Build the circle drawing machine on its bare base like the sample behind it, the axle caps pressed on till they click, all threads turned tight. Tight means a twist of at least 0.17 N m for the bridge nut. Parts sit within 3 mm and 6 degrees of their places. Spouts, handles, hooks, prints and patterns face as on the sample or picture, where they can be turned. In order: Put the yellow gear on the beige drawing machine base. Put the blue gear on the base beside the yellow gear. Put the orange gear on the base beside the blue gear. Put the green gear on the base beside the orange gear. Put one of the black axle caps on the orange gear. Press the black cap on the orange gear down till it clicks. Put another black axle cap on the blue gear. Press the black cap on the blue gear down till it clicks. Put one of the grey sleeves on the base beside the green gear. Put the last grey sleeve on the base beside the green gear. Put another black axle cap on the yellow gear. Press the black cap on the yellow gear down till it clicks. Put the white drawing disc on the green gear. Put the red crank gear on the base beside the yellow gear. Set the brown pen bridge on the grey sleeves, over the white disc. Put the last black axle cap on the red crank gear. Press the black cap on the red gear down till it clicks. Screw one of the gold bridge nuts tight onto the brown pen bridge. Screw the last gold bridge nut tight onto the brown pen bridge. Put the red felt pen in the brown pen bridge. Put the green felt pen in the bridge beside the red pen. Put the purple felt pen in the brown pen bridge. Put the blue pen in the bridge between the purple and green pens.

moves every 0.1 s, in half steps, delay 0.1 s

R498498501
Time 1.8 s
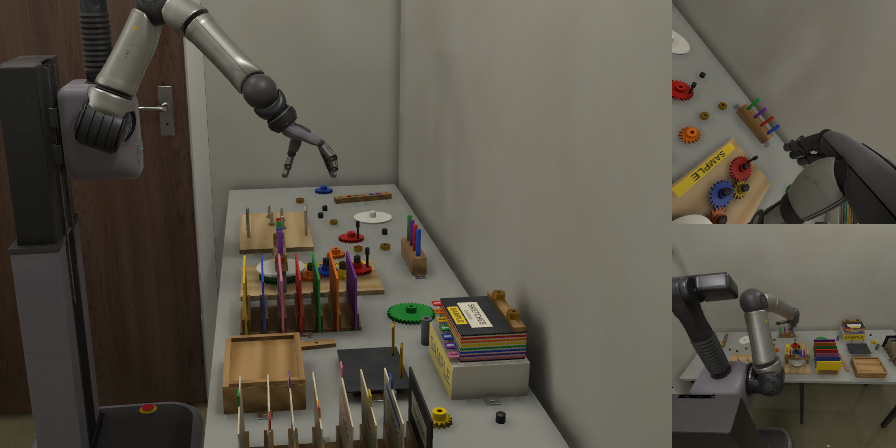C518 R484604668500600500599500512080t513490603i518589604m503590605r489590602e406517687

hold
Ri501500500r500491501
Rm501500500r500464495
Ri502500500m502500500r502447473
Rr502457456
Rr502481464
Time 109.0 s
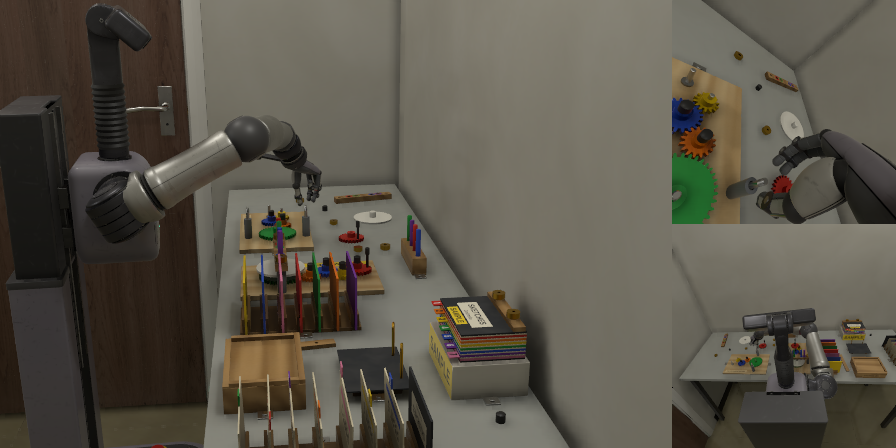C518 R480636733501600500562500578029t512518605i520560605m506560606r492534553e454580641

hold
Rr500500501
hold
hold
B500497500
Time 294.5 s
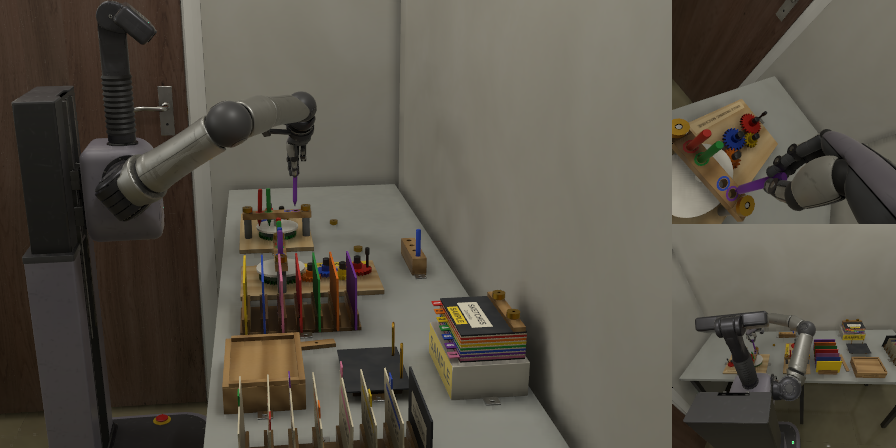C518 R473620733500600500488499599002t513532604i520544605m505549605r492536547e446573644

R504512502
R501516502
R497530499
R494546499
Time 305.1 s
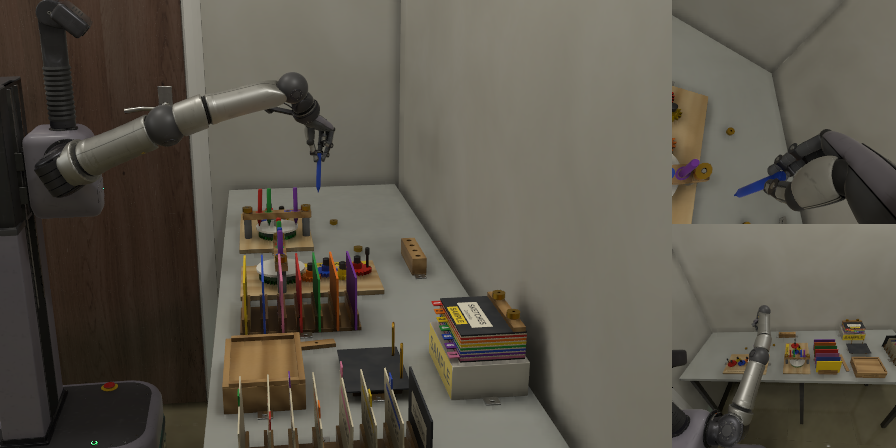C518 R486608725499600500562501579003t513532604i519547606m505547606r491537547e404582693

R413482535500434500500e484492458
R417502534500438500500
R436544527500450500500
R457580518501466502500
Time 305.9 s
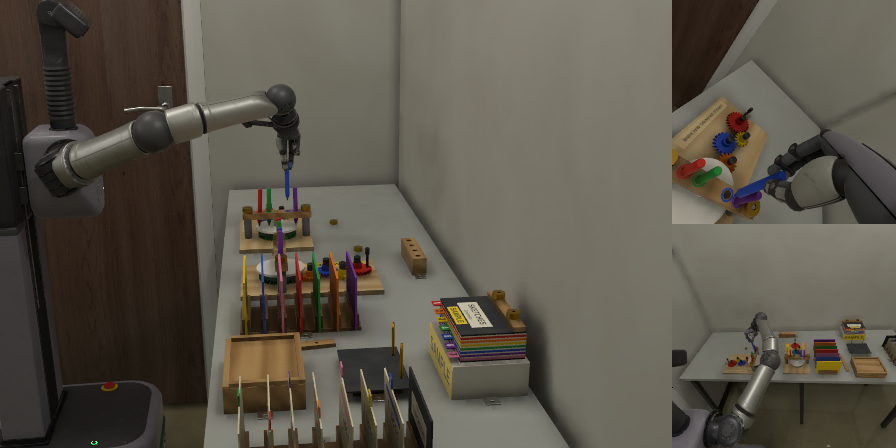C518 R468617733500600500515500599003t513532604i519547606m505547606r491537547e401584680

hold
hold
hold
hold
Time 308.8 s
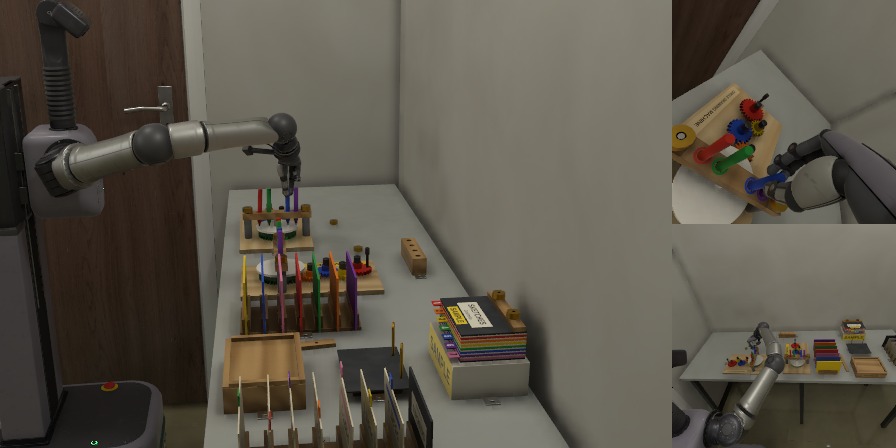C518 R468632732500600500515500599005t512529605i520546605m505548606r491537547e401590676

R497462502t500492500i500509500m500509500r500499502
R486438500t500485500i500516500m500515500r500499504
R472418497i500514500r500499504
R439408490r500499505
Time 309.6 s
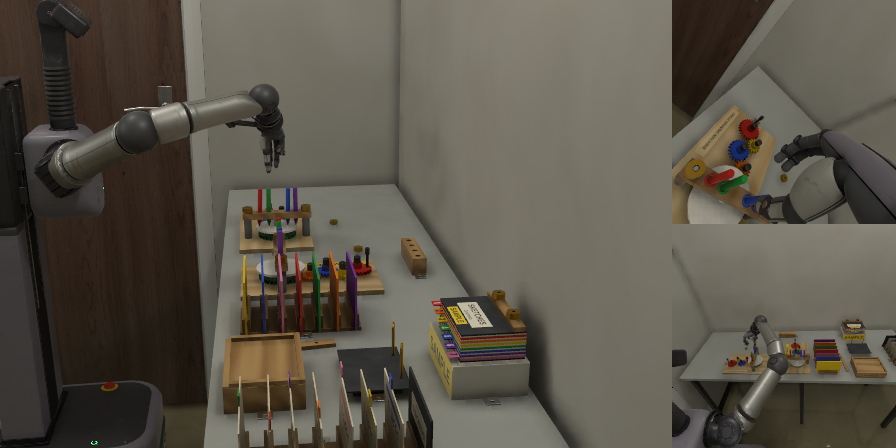C518 R457614729500600500515500599039t512513605i520565605m505565606r491534554e393581669

hold
hold
hold
hold
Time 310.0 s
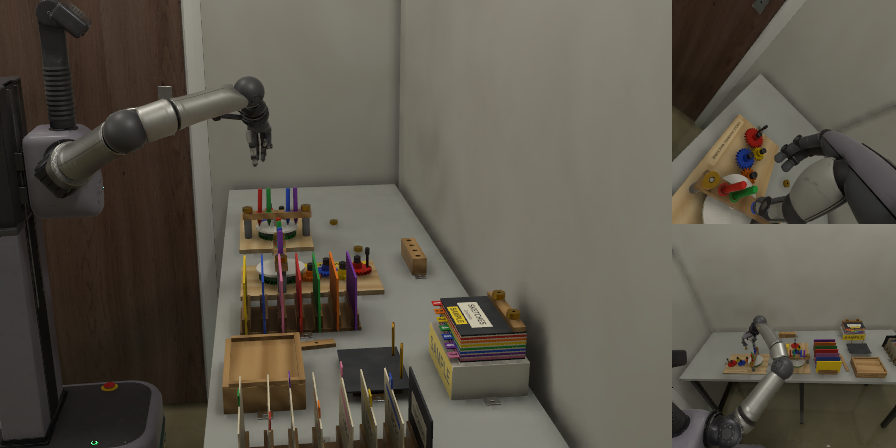C518 R451610728500600500515500599039t512513605i520565605m505565606r492534555e390580665

hold
hold
hold
hold
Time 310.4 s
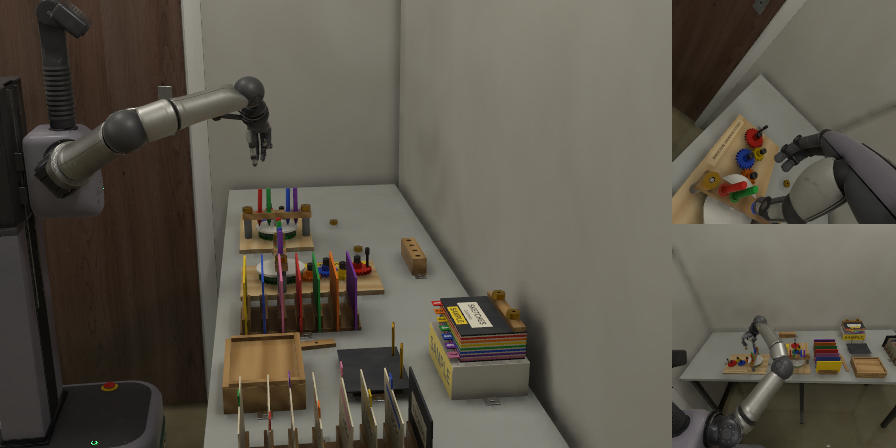C518 R451610728500600500515499599039t512513605i520565605m505565606r492534555e390580665

hold
hold
hold
hold
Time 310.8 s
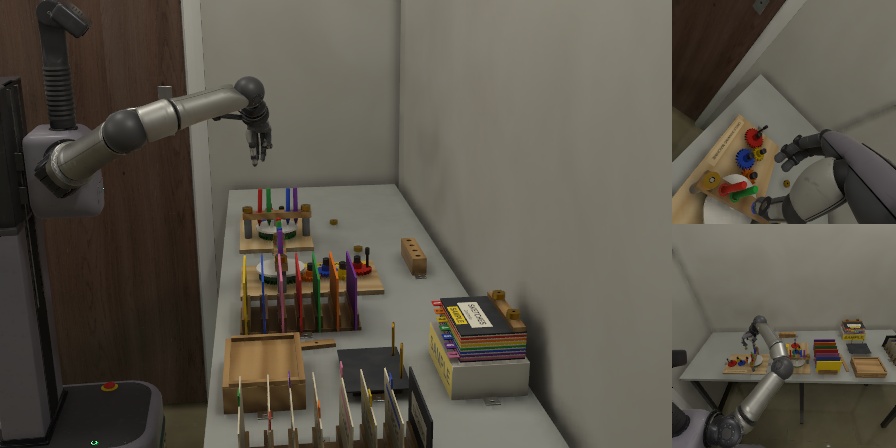C518 R451610728500600500515499599039t512513605i520565605m505565606r492534555e390580665

done
